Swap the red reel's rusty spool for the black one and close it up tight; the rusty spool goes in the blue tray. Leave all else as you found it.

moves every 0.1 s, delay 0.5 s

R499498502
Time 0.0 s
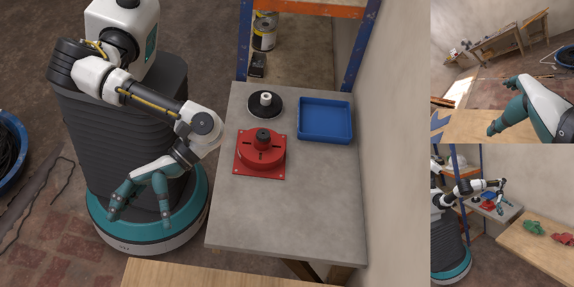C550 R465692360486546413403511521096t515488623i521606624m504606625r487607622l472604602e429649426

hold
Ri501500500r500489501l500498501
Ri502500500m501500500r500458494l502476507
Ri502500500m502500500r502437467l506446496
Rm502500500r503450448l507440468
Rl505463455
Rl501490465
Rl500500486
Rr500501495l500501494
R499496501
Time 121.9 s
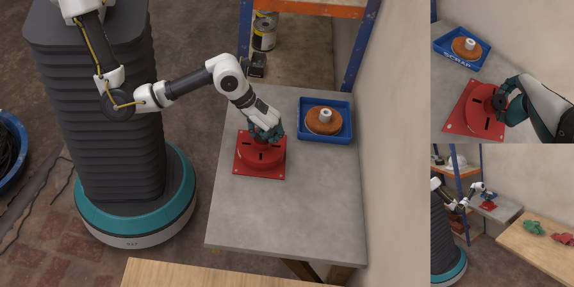C550 R536734453500600499595500470050t510514624i525580625m505579625r490542557l478541551e437714465

R496466503497500492500r500501503
R492466504495500488500r500500502
R487469506494500486500r500500501
R486470507494500485500
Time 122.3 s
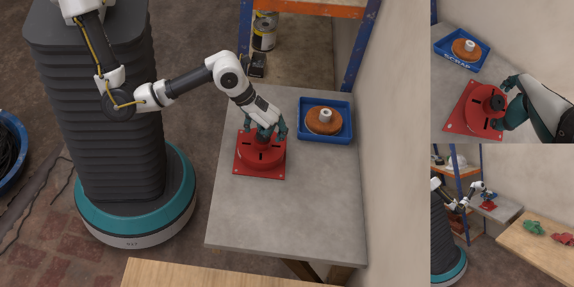C550 R535730453501600499595499470073t514502624i524591625m506590625r490540562l479539557e438713464

R487475506495500488500
R490480505497500492500
R495488504498500496500
R499495503
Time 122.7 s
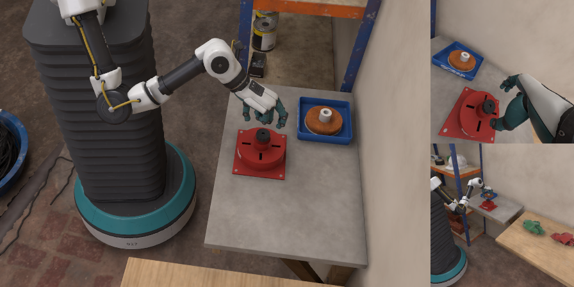C550 R533716454516599493594483470073t515502624i524591625m506590625r490540566l479540560e433712460

hold
hold
hold
hold
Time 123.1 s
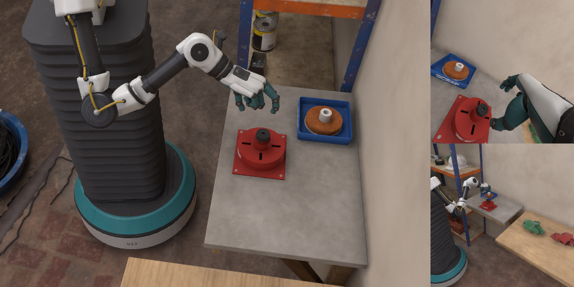C550 R529708455529595488591469471073t515502624i524591626m506590625r490540566l479540560e426711456

R501499501
hold
R501499502
hold
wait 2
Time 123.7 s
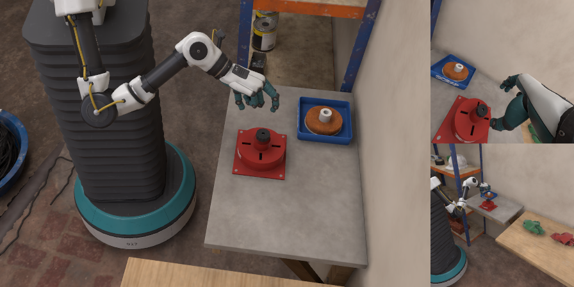C550 R530708455529595488591469472073t515502624i524591626m506590625r490540566l479540560e426712457

hold
hold
hold
hold
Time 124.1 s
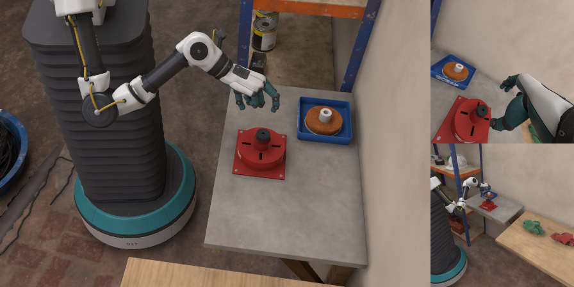C550 R530708456528595488591469472073t515502624i524591626m506590625r490540566l479540560e426712457

hold
hold
hold
hold
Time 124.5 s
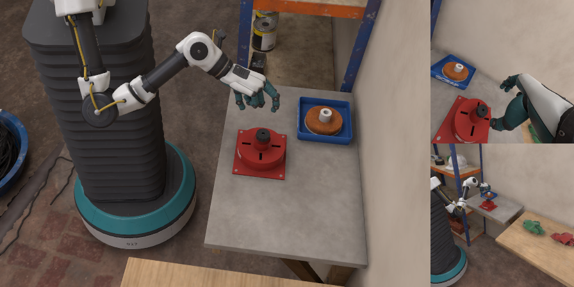C550 R530708456528595488591469471073t515502624i524591626m506590625r490540566l479540560e426712457

hold
hold
hold
hold
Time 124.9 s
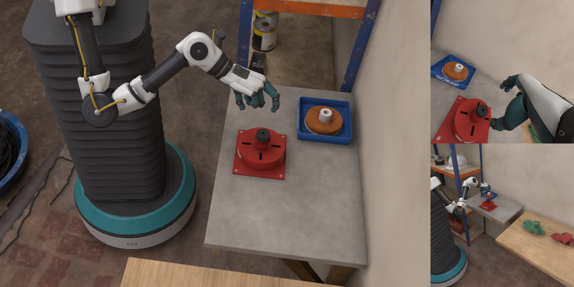C550 R530708456528595488591469472073t515502624i524591626m506590625r490540566l479540560e426712457

done
